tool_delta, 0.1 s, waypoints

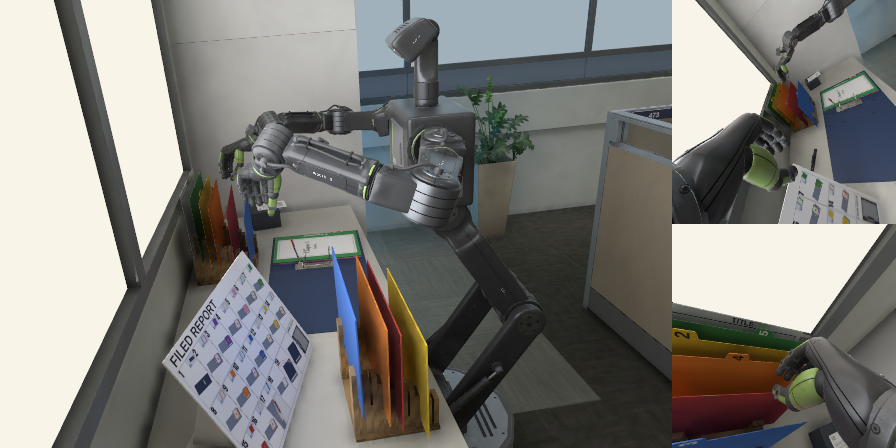R -386 477 1631, -28 94 -17, -92 -22 32, 13, tips 15 33 124, 21 60 126, 4 61 126, -13 61 121, -27 63 109. L -177 383 1067, -11 97 23, 40 25 -88, 29, tips 15 -25 124, 21 -69 125, 4 -69 125, -12 -70 122, -27 -72 109. Base. Camera 775, -3 38 92, 100 7 0

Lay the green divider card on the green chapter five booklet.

R551545482483494469500t500500500i500500500r500500500l500500500 L500499500500500500499t500501500i500501500m500500500r500499500l500500500 B500500500
